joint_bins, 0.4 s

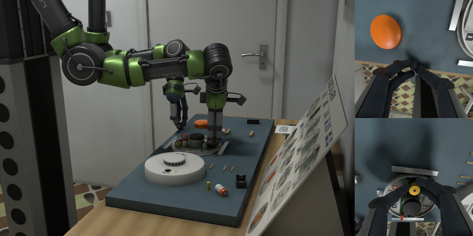R joints -19 20 76 36 -92 100, 540 -2 61, -2 -8 -100, 22 -97 7, 15, tips 0 -17 145, 12 12 145, -12 19 147. L joints -7 -14 114 33 -91 99, 382 136 51, 6 10 -99, 0 -99 -10, 2, tips 0 10 145, 12 -13 147, -12 -5 145. Torso joints 761. Base. Camera 798 -1022 431, -33 90 -28, 94 33 -3

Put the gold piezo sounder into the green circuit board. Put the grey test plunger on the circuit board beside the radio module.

125 124 134 121 134 127 1 128 128 128 128 128 128 128 128 128 128 128 128 128 128 128 0 128 128 128 128 128 128 128 128 128 128 128 128 128
